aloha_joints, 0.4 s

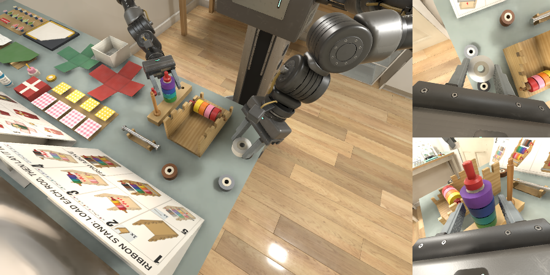R joints 70 52 -107 116 14 -6 -115, 529 -106 906, 49 84 -23, 87 -50 0, 66. L joints 111 40 -111 101 -56 0 -57, 624 238 983, 39 -22 -89, -50 -86 -1, 47. Torso joints 687. Camera 903 304 1437, -45 -29 -84, -58 81 3
[1.936, 0.693, -1.944, 1.771, -0.986, -0.003, -1.002, 0.43, 1.214, 0.907, -1.875, 2.031, 0.240, -0.107, -2.004, 0.60, 0.687]

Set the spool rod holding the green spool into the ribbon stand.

[1.937, 0.693, -1.944, 1.772, -0.986, -0.004, -1.002, 0.35, 1.157, 0.901, -1.867, 2.000, 0.317, -0.054, -2.047, 0.34, 0.687]
